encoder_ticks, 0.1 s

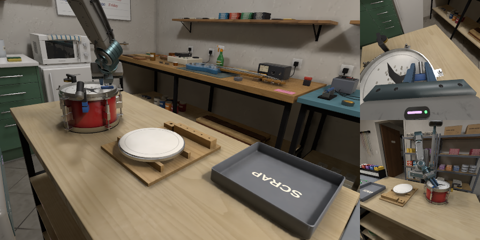R joints -20 36 10 106 93 29 49, 549 404 167, 22 75 -62, 96 -27 2, 24. Torso joints 571. Base. Camera 198 -491 381, 60 70 -37, 77 -63 6
1817,2461,2164,3255,3101,2381,2611,24,571,0,0,2048

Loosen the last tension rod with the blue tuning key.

1816,2476,2168,3251,3122,2377,2586,24,571,0,0,2048
